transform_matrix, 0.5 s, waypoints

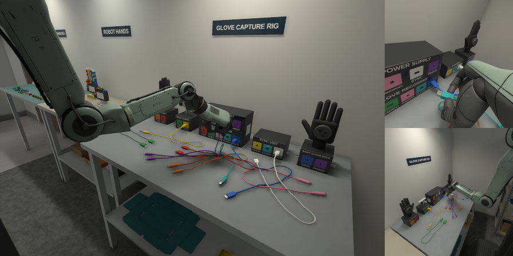R 637 -198 101, 36 11 -93, 44 -90 6, 2, tips 22 40 129, 24 69 131, 8 54 76, -14 52 67. Base. Camera -70 -559 467, 74 53 -40, 59 -81 1
matrix: 0.826 0.438 0.355 0.637 0.429 -0.897 0.108 -0.198 0.366 0.063 -0.929 0.101; gripper: 0.002; thumb: 0.022 0.040 0.129; index: 0.024 0.069 0.131; middle: 0.008 0.054 0.076; ring: -0.014 0.052 0.067
base: 0.000 0.000 0.000

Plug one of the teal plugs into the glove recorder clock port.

matrix: 0.939 0.014 0.344 0.670 0.034 -0.998 -0.053 -0.192 0.343 0.061 -0.937 0.054; gripper: 0.000; thumb: 0.026 0.065 0.114; index: 0.030 0.045 0.113; ring: -0.014 0.051 0.067
